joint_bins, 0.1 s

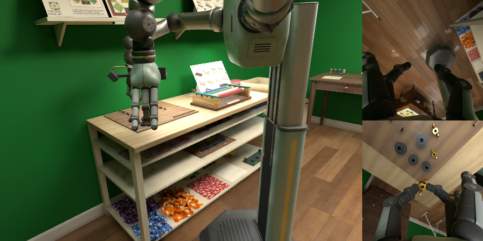R joints 95 40 -116 76 -70 11 -51, 594 -327 172, -3 1 -100, -100 5 3, 11, tips 0 -16 145, 23 84 143, 0 13 146, -23 78 145. L joints 132 67 -132 122 -79 11 -129, 425 368 299, 0 0 -100, 0 -100 0, 50, tips 0 35 145, 23 -98 133, 0 -33 147, -23 -99 133. Torso joints 852. Base. Camera 332 980 503, 1 -94 -34, -100 1 -5

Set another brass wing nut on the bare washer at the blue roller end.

128 128 128 128 128 128 128 0 128 128 128 128 127 129 128 128 128 128 128 128 128 128 128 128 128 128 128 101 128 128 128 128 128 128 128 128 128 128 128 128 128 128 128 128
